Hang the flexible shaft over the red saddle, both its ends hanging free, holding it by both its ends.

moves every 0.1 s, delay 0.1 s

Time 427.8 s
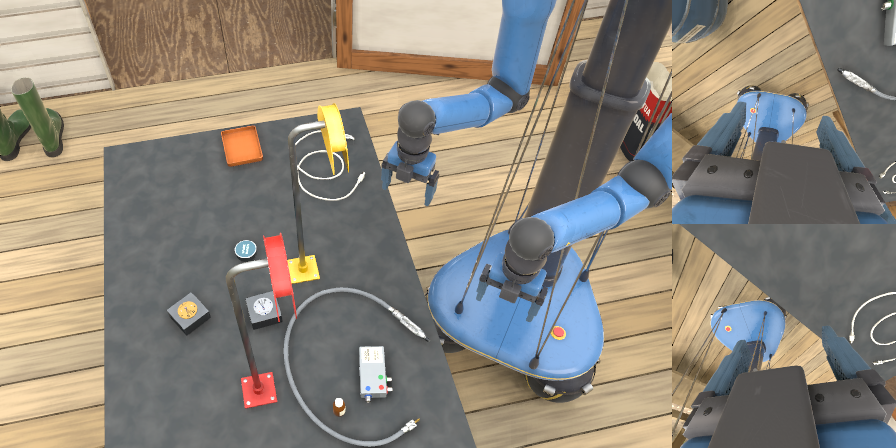C553 R536793490500600500411500546094e594760539 L581793417500600500411500546094e647749460

hold
R503501497500502500500 L503501500500499500500
R508502493500504500500 L508502499500498500500
R515505488499508500500 L515505497500497500500
R523507481499513500500 L521508496500495500500
R527509477499516500500 L525509496500493500500
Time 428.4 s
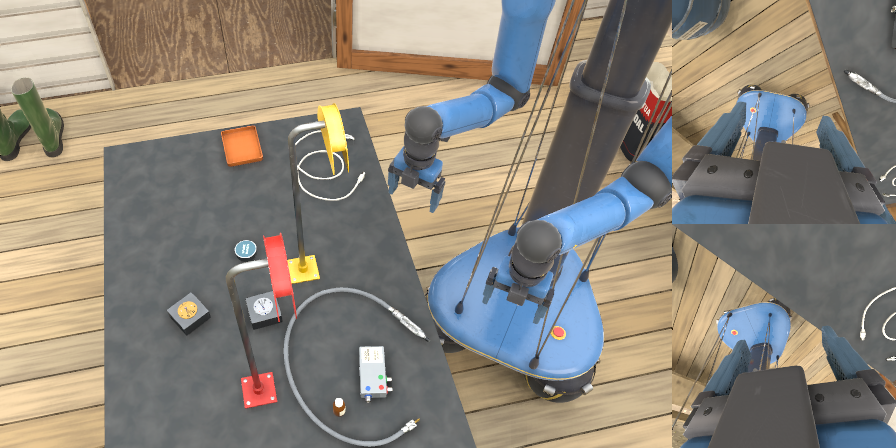C553 R541795486500600499416500554094e595760540 L586795416500600500409500542094e649750461

R528509476499516500500 L526509495500493500500
R528510475499516500500 L526510495500493500500
R527510475499517500500 L526510495500493500500
R527510475499517499500 L526510495500493500500
R528509476499516499500 L526510495500493500500
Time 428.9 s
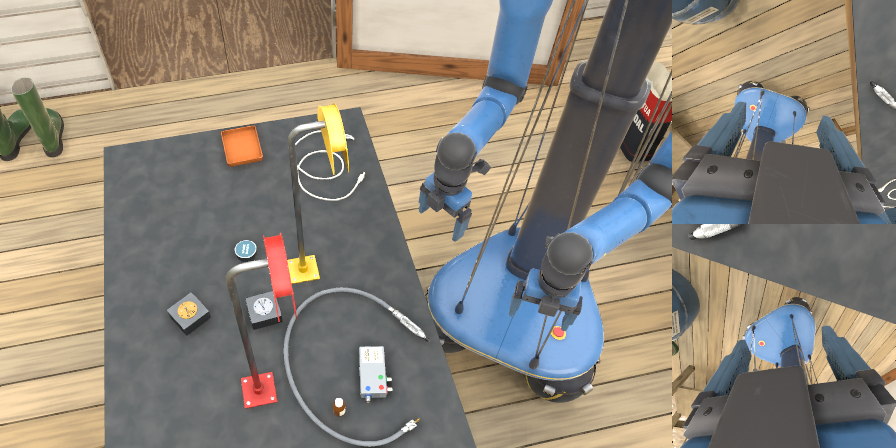C553 R554800474498600499434500575094e593760543 L599800413500600500405500531094e659755464

R528509476500516499500 L527510495500493500500
R528509475500517499500 L527510495500494500500
R528509475500517499500 L526509495500494500500
R527509476500516499500 L526509495500493499500
R527510476500516499500 L526510496500493499500
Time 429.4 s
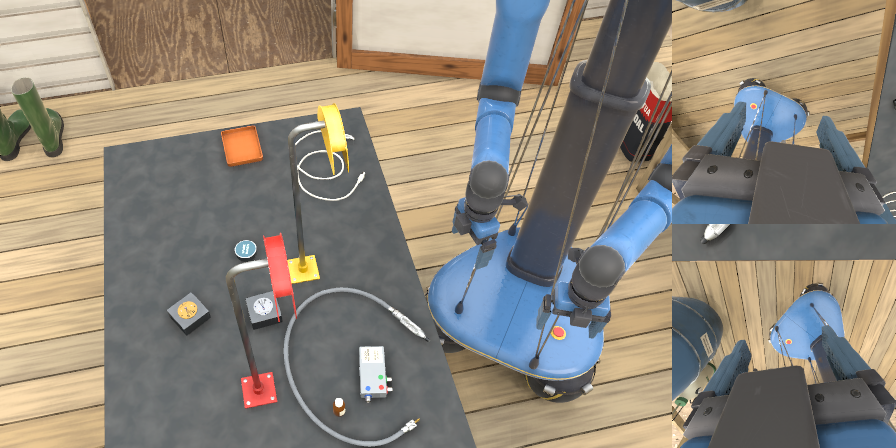C553 R571806459499600500464500593094e589761537 L615806410499600501401499517094e668758468

R527510476500516499500 L525510496499493500500
R523507479500514499500 L522508496499494500500
R516504485500510499500 L516505497500496500500
R509503493500505499500 L508503499
L502501500
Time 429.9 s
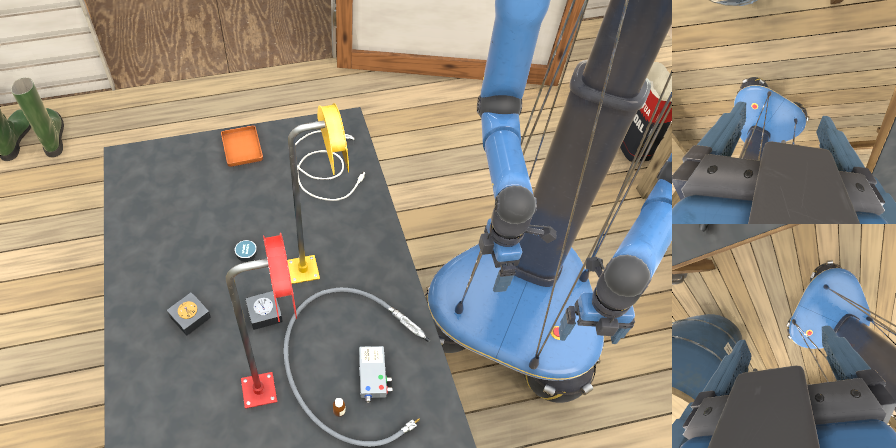C553 R583810449500600501488499599094e588760528 L626810408499600500400499507094e674759472

R500500500
hold
hold
B501502497
B505506490
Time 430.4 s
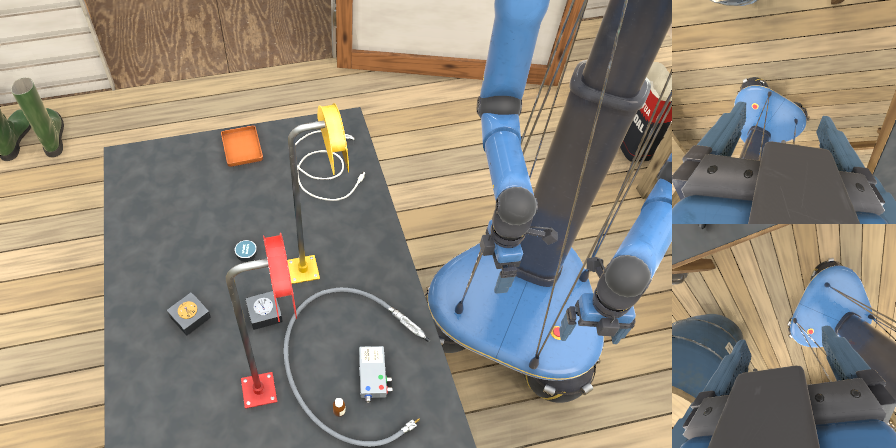C553 R583810449500600500488500599094e588760528 L626810408500600500400500507094e674759472

B510511481
B516517471
B521522461
B525527453
B529531446
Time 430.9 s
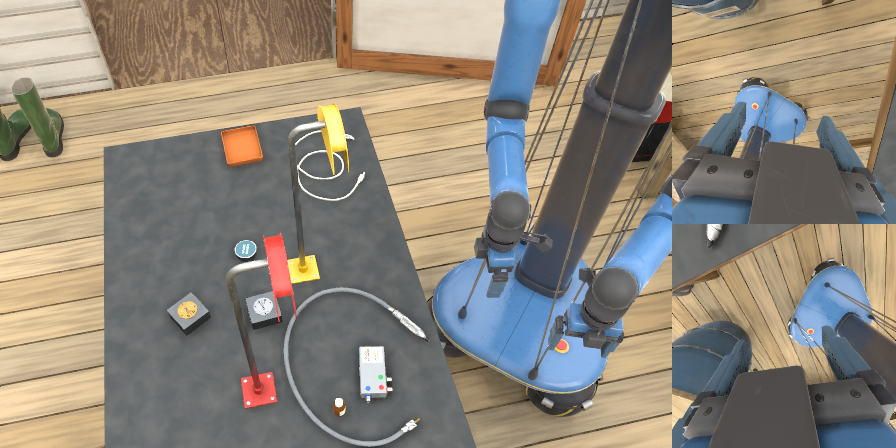C553 R580810446500600500497500600094e591760524 L619810402500600500401500516094e673759460

B533534439
B536536434
B538539430
B539540427
B541541425
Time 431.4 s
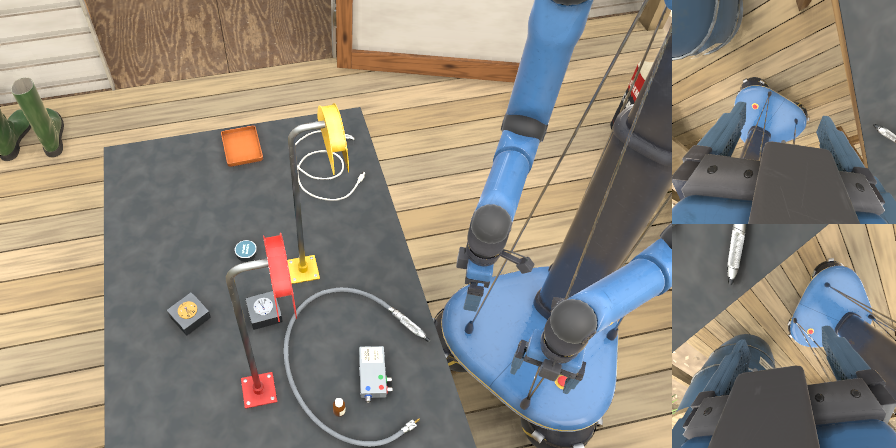C553 R568810437500600500524500597094e599760511 L595810384500600500409500541094e663759430

B541541425
B540541425
B539539428
B537538432
B534535437
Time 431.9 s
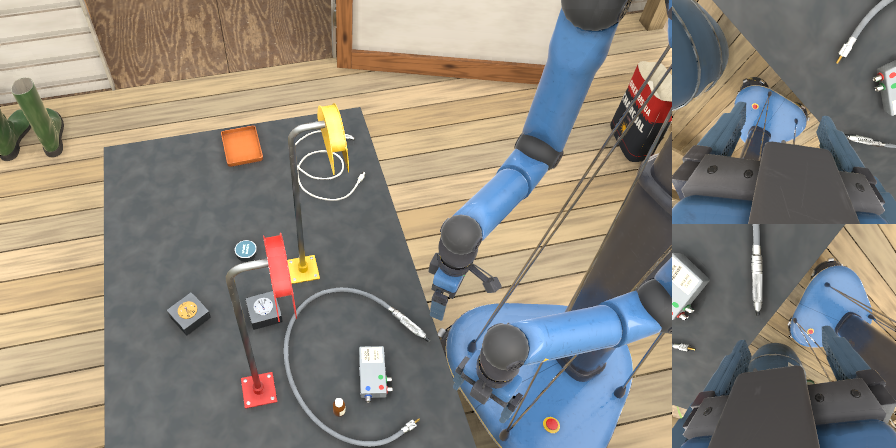C553 R554810431500600500550500587094e604760494 L564810373500600500424500565094e643759398

B530532443
B526528450
B522524458
B518519467
B512513476
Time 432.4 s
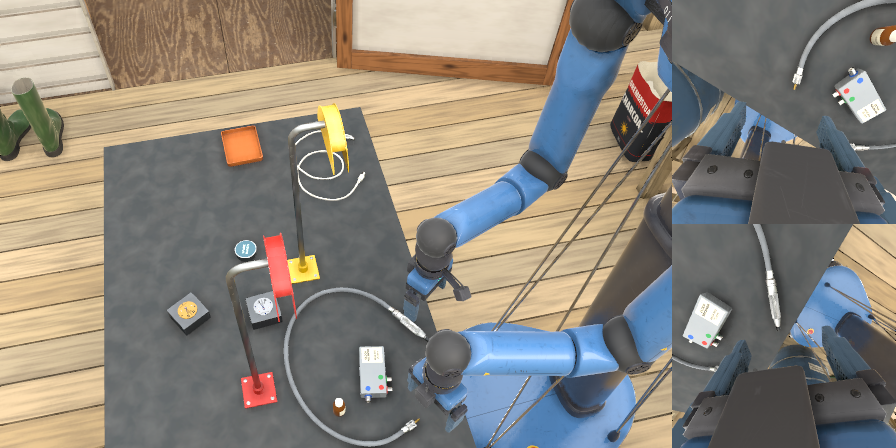C553 R543810430501600500566500575094e604760481 L542811371500600500438500579094e622759379

B507508486
hold
hold
hold
hold
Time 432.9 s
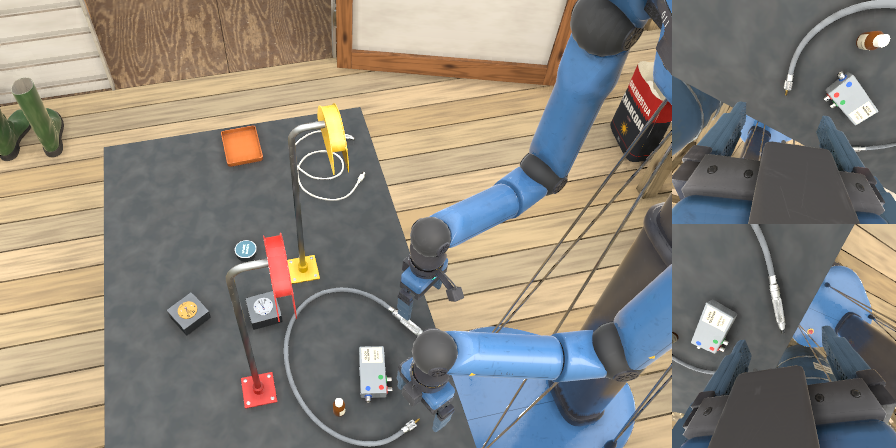C553 R541810430500600500568500573094e604760478 L538810371500600500441500581094e617759376

hold
hold
R496507502 L498507499
R493516504500501500460 L497515500500500500460
R489524507500501500460 L495524500500500500460
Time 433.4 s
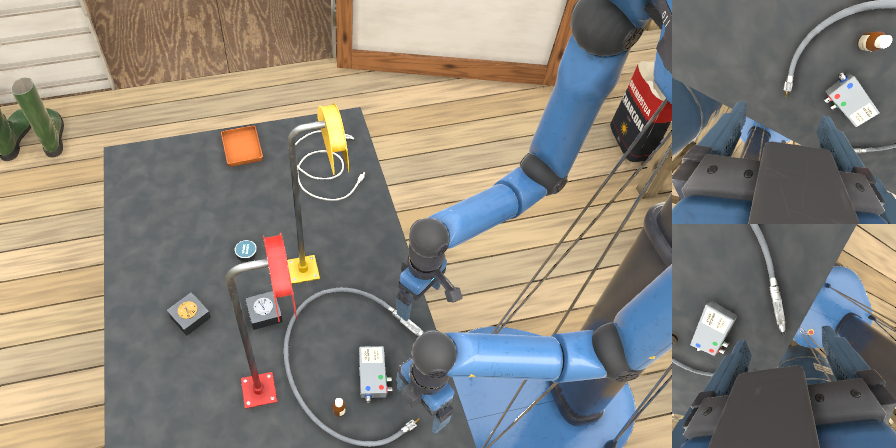C553 R540813430500600500568500573094e604760478 L537813371500600500441500581094e617759376

R486530508500501501460 L493530499500500500460
R486532507500502501460 L494532499
R489530505500501500466 L495530499500499500500
R494525504 L497525499500499500461
R498521502 L499521499
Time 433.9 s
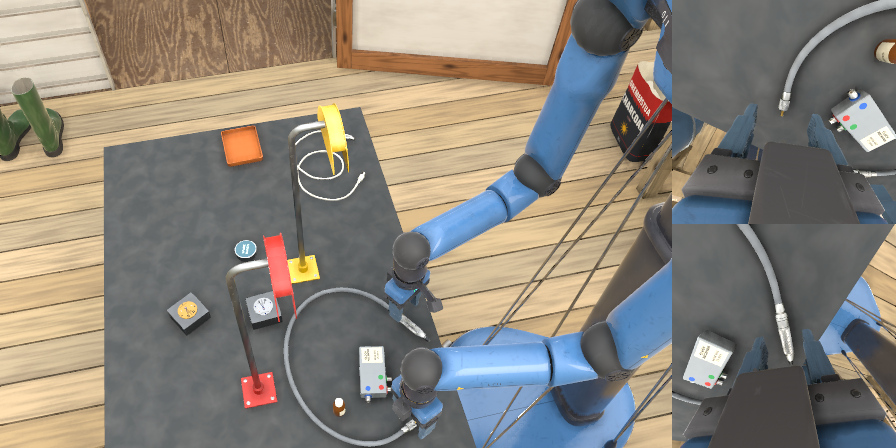C553 R533829434501600500570499571042e600760476 L534829371501600500440500580060e613758375

R499520501500501501500 L500520500
R500519501 L500519501
R500515500 L500515501
R500510500 L500510500
hold
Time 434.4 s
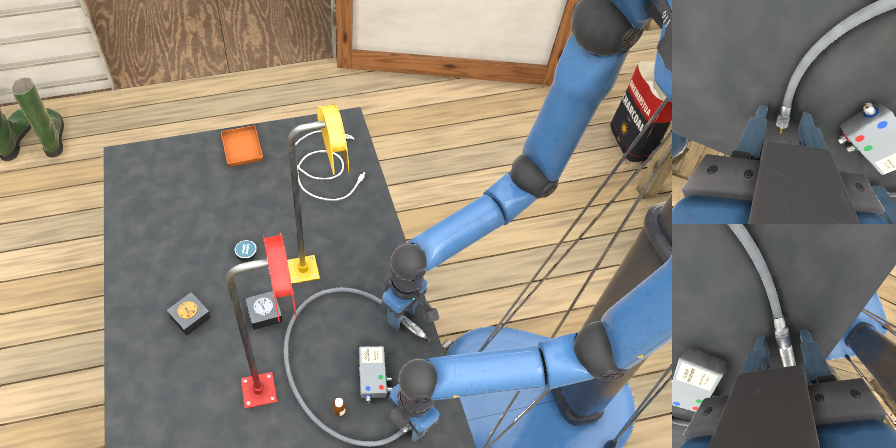C553 R533839434500600500571500571042e598760475 L534839371501600500440500580042e610758375

hold
R500499500500500500460 L501500500500500501460
R501500500500500500460 L501500500500500500460
R500500500500500500460 L500500500500500500460
R500500500500500500462
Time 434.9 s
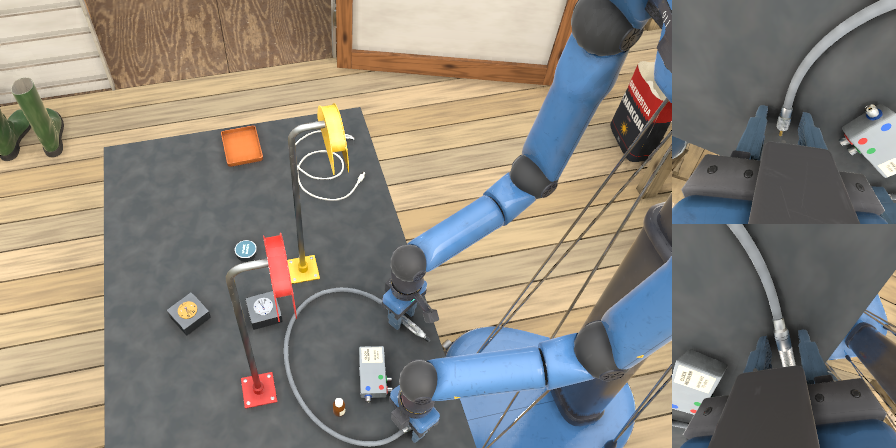C553 R533839434500600500571500571038e598760475 L534840371500600500440500580042e610758375

L500500500500500500472
hold
R500499500 L500499500
R500496500 L500495500
R500490500 L500490500
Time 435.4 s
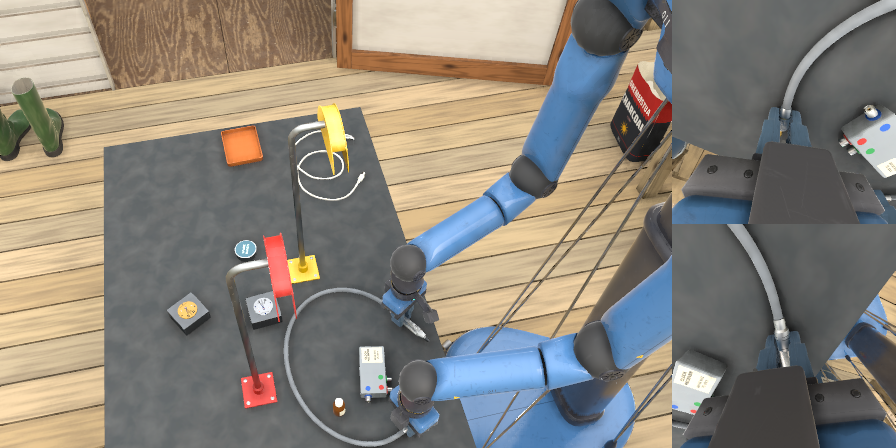C553 R533839434500600500571500571017e598760475 L534839371500600500440500580014e610758375

R501482500 L501483500
R501476500 L501477500
R500478500 L500478500
R500484500 L500484500
R500491500 L500491500
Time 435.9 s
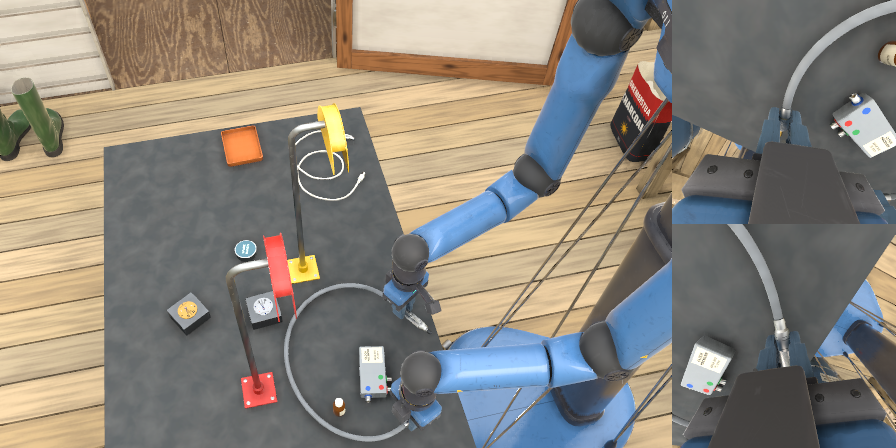C553 R533829434500600500571500571017e600760476 L534830371500600500440500580014e613758375

hold
hold
hold
R499497501499499503500 L501498500500500503500
R497495502499498505500 L501495500500500505500
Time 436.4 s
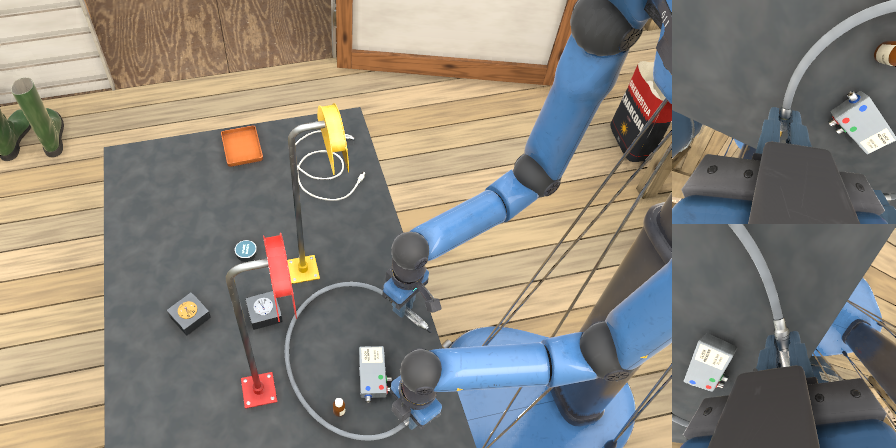C553 R533828434500600500570500571017e600760476 L534828371500600500440500580014e613758375

R496492503499497507500 L501493500500500508500
R494489504498495510500 L501491500501501510500
R491487505497494513500 L501489500501501513500
R490485506497494515500 L501487501501501515500
R491484506496493516500 L502486503502501517500
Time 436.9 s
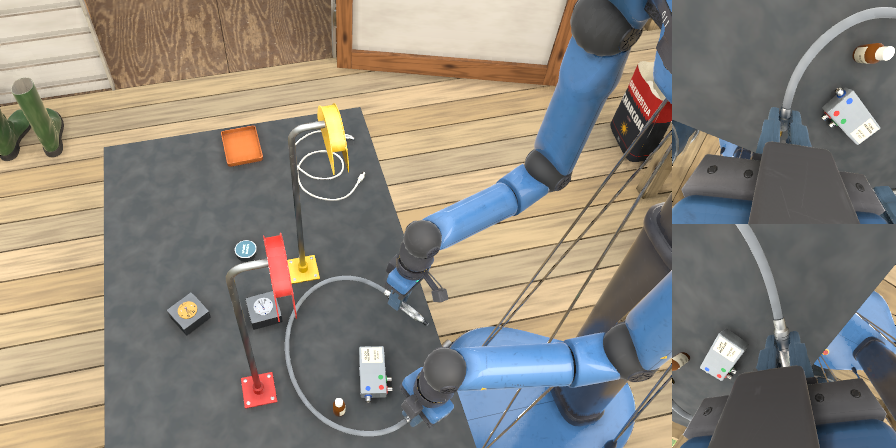C553 R530824436485599496564513576017e607761480 L534824371484599502442489581014e623760376

R493483506496493516500 L503486504502501517500
R495482505497493517500 L505486504502500517500
R496482504497493517500 L506485505502500517500
R498482502496493516500 L507484505501501517500
R499482500496493516500 L508484505501501517500
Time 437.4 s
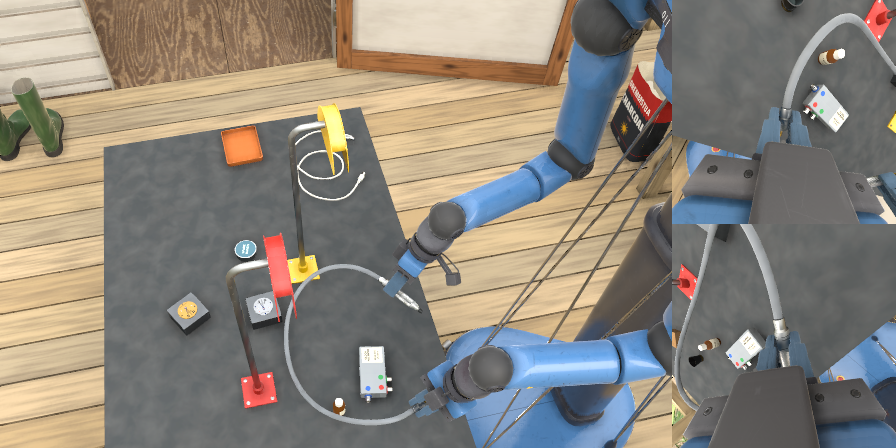C553 R526814439455588484544537582017e620760488 L537816373452588506450468581014e642760377

R500482499496493517500 L509484505502501517500
R501482497496493517500 L509484505502501517500
R501481495496493516500 L509484505502501517500
R501481493496493516500 L509484504502501517500
R502482492497494516500 L509484504501501517500
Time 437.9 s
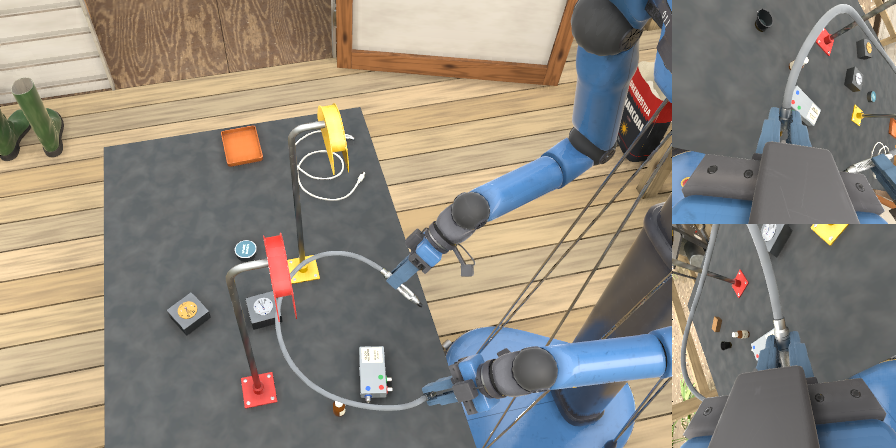C553 R526804437434569471519553583017e632757495 L542807376428568509465451580014e661756380

R503482492497494516500 L509484504501501516500
R504482491496493515500 L509485504502501515500
R504483490496494514500 L509486505502501515500
R504485490497495513500 L509487505501501514500
R504486490498495512500 L508487504501501512500
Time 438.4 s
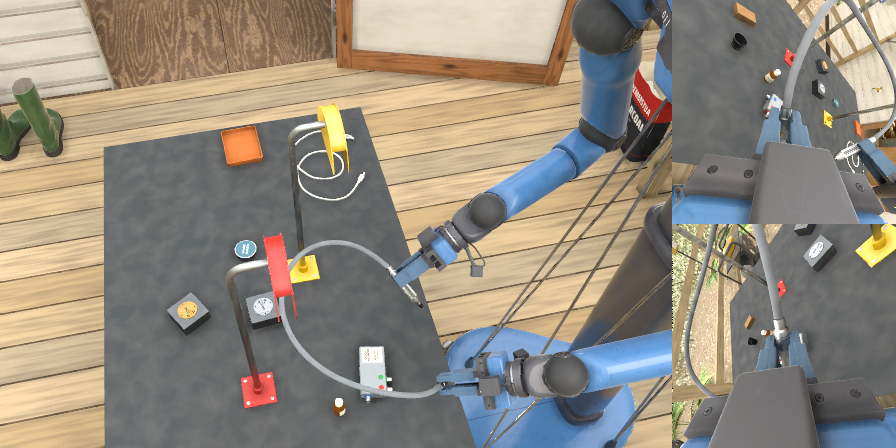C553 R527794432422547459494560580017e638754501 L547799378411545512481441579014e673751383

R505487490498495511500 L507488504501500511500
R505488490497495510500 L507489504501500511500
R504490492498496509500 L506491504500501509500
R503492493499497507500 L505492503500501507500
R502494495499498505500 L503494502500501505500
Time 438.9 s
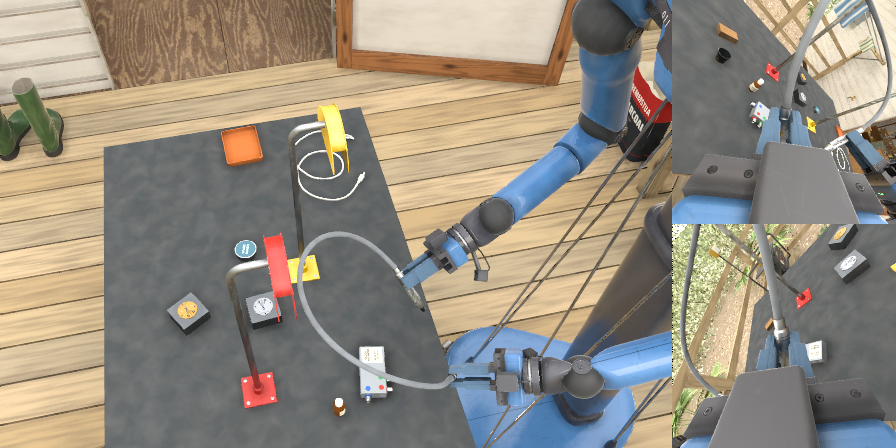C553 R530789428418532452478560577017e638752505 L550794379405529513492438578014e679748385

R502496497499498504500 L502496501500501504500
R501497498 L501497501
L500498500500500501500
R500499500
hold
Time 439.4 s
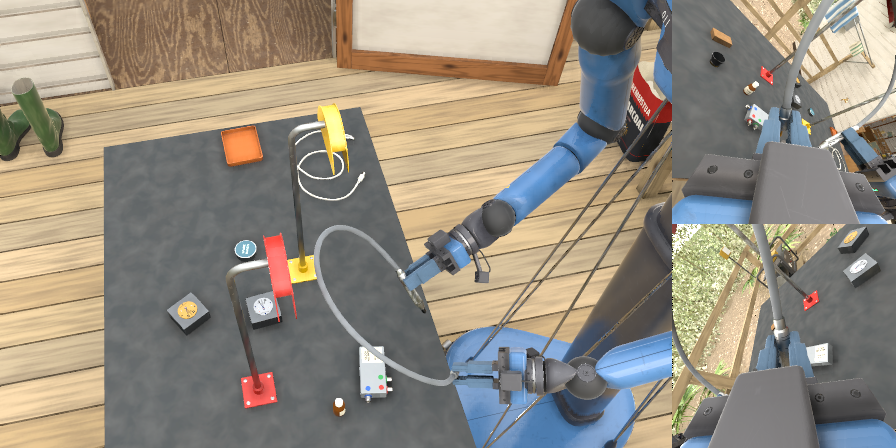C553 R530787426418527449473560575017e638752506 L551792380404524514496437578014e680747385

hold
hold
L500499501
R500499501
L500499501
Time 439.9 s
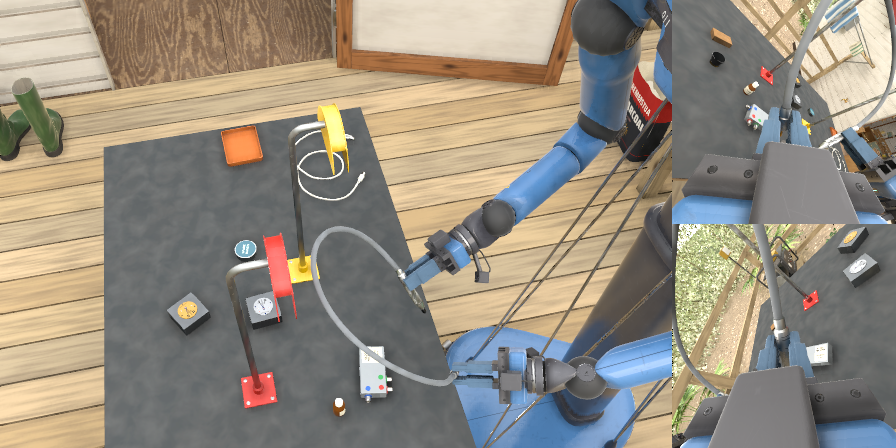C553 R530787426418527449473560575017e638752506 L551792380404524514496437578014e680747385

hold
hold
R500492500 L500493500
R500485500 L501485500
R501477499 L501477499
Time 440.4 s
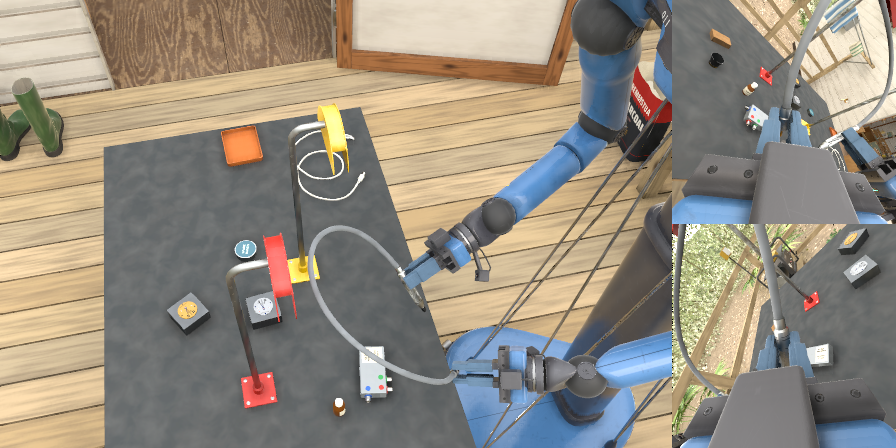C553 R530786426418527449473560575017e638752506 L551791380404524514496437578014e680747385

R501470498 L501470499
R500462498 L500461498
R500455498 L500455498
R499453498 L498453498
R496454497 L496454498
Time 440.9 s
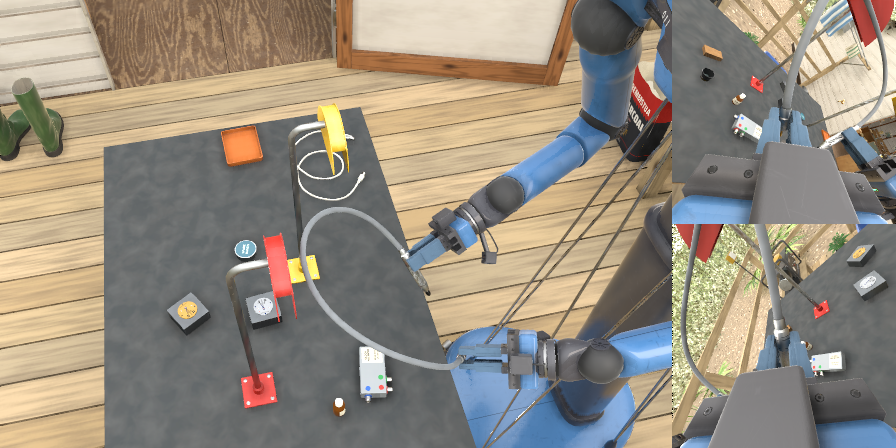C553 R531768425418527449473560575017e639751508 L552774379404524514495437578014e685744388

R490460496 L490460496
R484468495 L484468496
R481476495 L481476496
R481483496 L481483496
R483491497 L483491497
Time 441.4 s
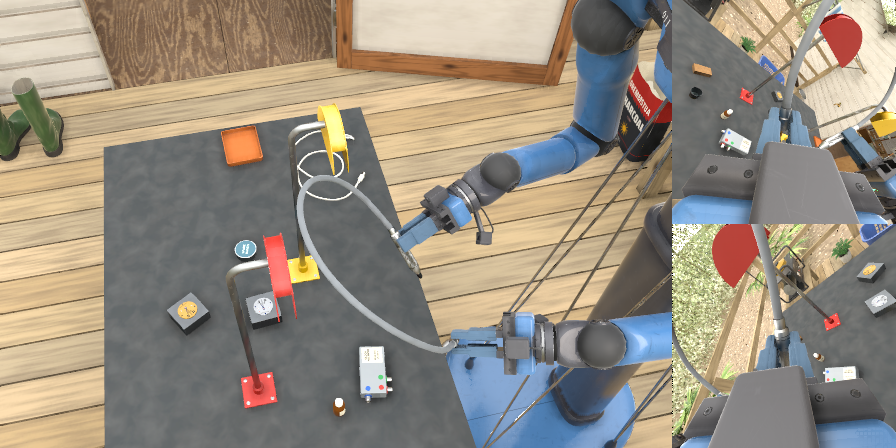C553 R525748423418527449473560575017e633755500 L545754377404524514495437578014e679747388

R486497498 L486496498
R492499499 L492499499
hold
hold
hold
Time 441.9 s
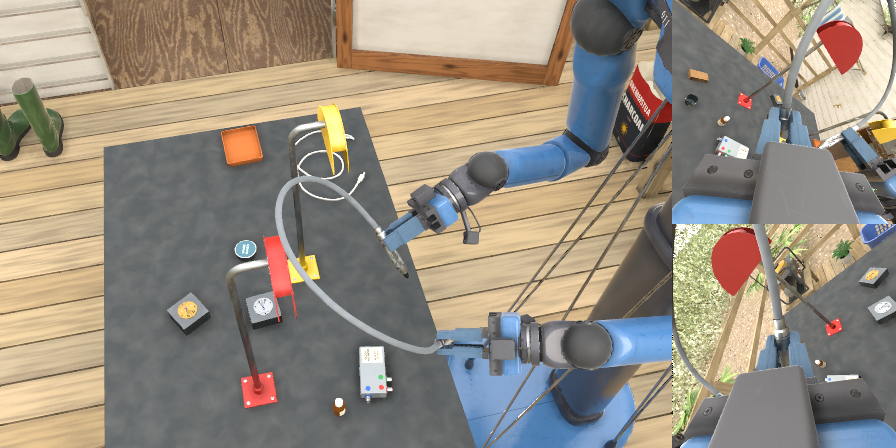C553 R518746422418527449473560575017e628758495 L539752376404524514496437578014e673751386

hold
hold
R500499499
R501499499
hold
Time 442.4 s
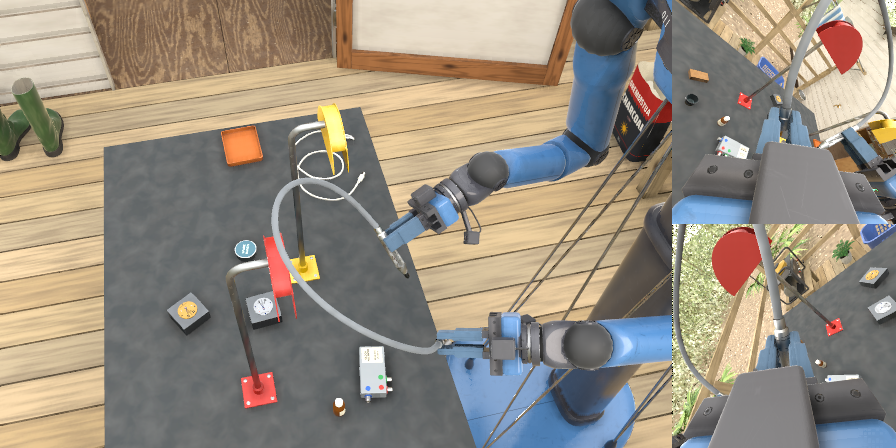C553 R518746422418527449473560575017e628758495 L539752376404524514495437577014e673751386

hold
hold
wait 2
R499502500 L499502501
R498505500 L498505501
R497509501 L497509501
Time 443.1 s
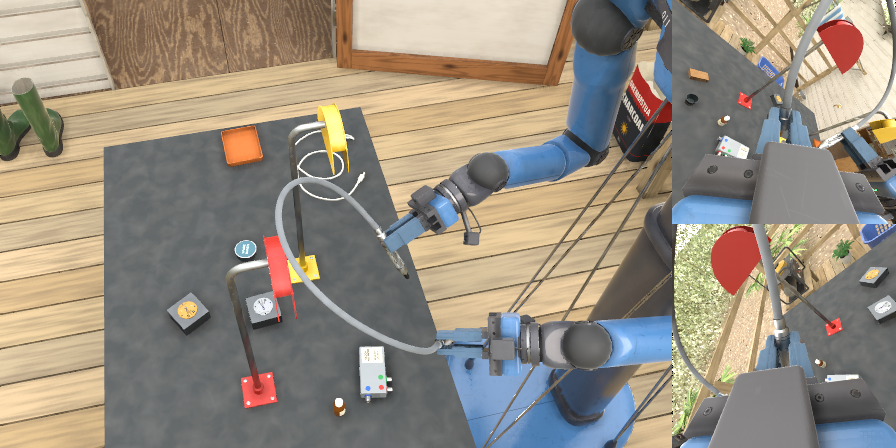C553 R518747422418527449473560575017e628758495 L539752376404524514495437577014e673751386

R496512501 L496512501
R495515500 L495515501
R495518500 L494517501
R495519500 L494519500
R495519500 L494519500
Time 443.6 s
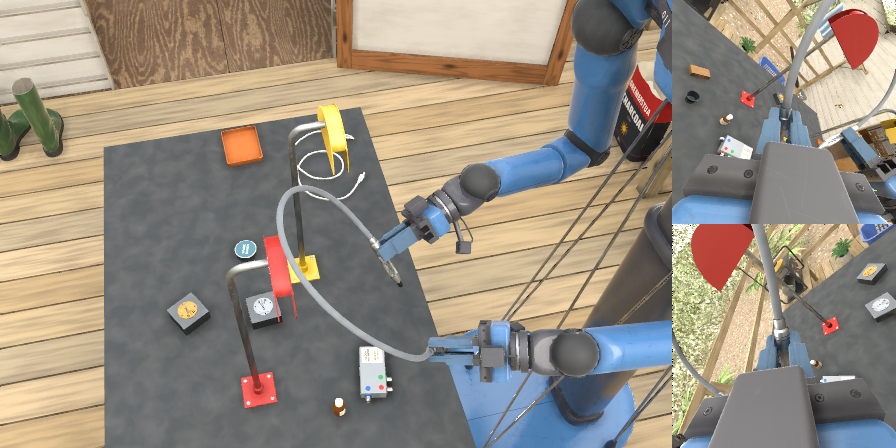C553 R515755422418527449473560575017e629757495 L536761376404523514496437577014e671752384

R494518498500499501500 L492518499
R492517497500498501500 L490518499
R490516497500498502500 L487518498500501501500
R487517496500498502500 L484518497
R485518494500498502500 L480517496499501501500
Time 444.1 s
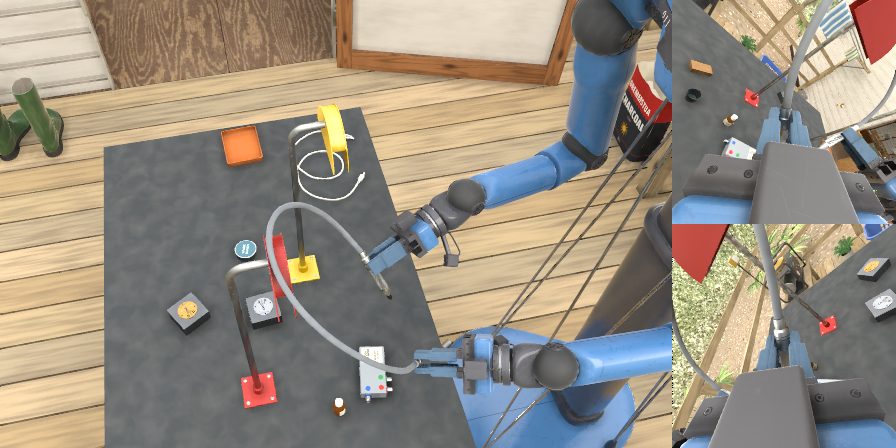C553 R511766421419525447470559575017e627758493 L530772375404523514497437577014e666754383

R482517494500497502500 L477518496499501501500
R480518494500497502500 L474519496500501502500
R478517493500497503500 L471519496500501502500
R477516493501496503500 L469517496499501502500
R476515493501496503500 L468516496499502503500
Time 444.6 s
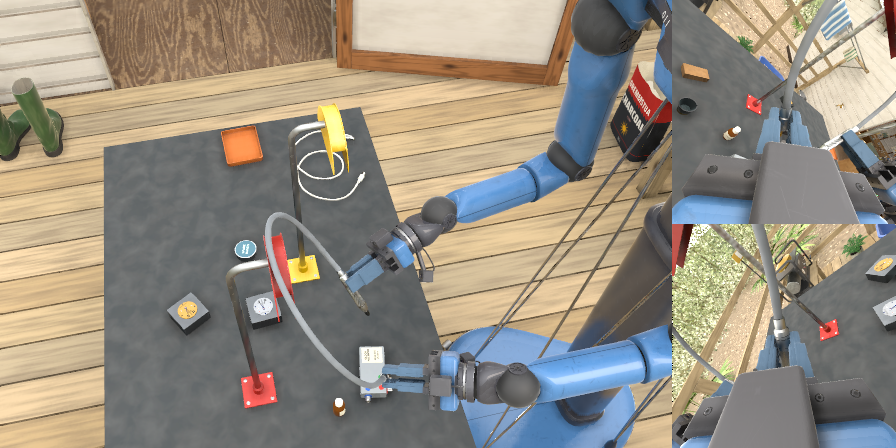C553 R501775418421522443464559573017e619760487 L518781373403520516499437578014e652759381

R475513493501496504500 L467515496500502503500
R475511494502496504500 L466513497500502503500
R476510495503496504500 L466512499499502504500
R476510495503495504500 L466511500499502505500
R477510496504495505500 L466511502500502506500
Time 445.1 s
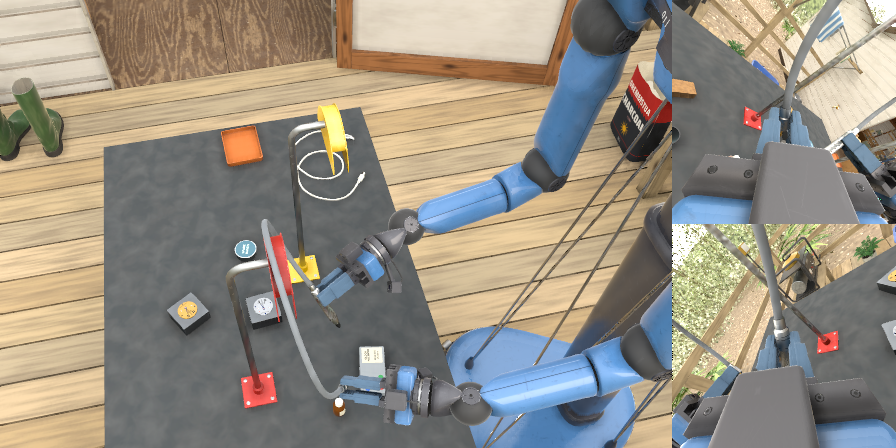C553 R486783414424519438454553571017e605761480 L497790372403513519507438578014e632761376

R478509498504495505500 L467511504500502507500
R482508500504495505500 L471510504499502506500
R486506501504496504500 L477508504499501505500
R491505500503497503500 L484506504499501504500
R495503500503498502500 L490504503499501504500
